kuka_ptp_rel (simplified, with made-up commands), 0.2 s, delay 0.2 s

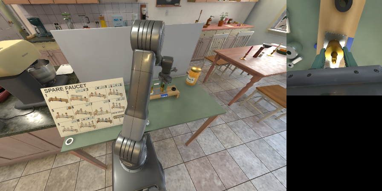R joints 32 39 79 0 62 -137, 476 -333 126, 0 0 -100, -96 -27 0, 41. Torso joints 540. Base. Head -14 46. Camera -90 -20 662, 68 -16 -72, -24 -97 0

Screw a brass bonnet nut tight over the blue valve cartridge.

PTP_REL {A1 0.00, A2 0.10, A3 0.02, A4 -0.03, A5 -0.06, A6 22.07}
GRIP(31.5)
